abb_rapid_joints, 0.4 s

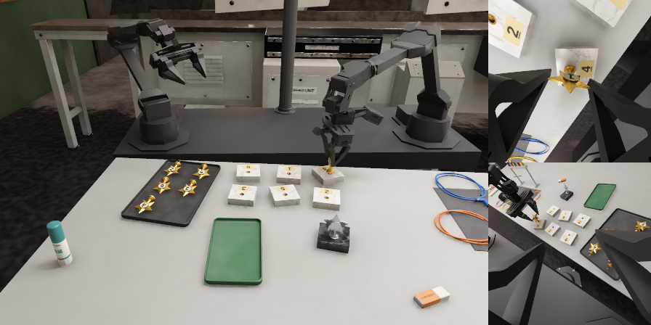R joints 35 -57 139 8 43 176, 247 -312 255, 62 56 -55, 63 -77 -8, 66. L joints 53 34 67 0 79 146, 366 60 68, 1 0 -100, -100 -5 -1, 49. Camera 1206 -180 526, -87 0 -49, 1 100 0
T_ROB_R: MoveAbsJ [35.4,-57.4,138.7,8.2,42.8,175.8], vmax, fine, tool0;
T_ROB_R: g_MoveTo 66.0;
T_ROB_L: MoveAbsJ [53.4,33.6,67.0,-0.4,78.9,146.4], vmax, fine, tool0;
T_ROB_L: g_MoveTo 48.6;

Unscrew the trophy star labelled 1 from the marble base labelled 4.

T_ROB_L: MoveAbsJ [53.4,33.5,67.1,-0.2,78.8,169.7], vmax, fine, tool0;
T_ROB_L: g_MoveTo 65.6;
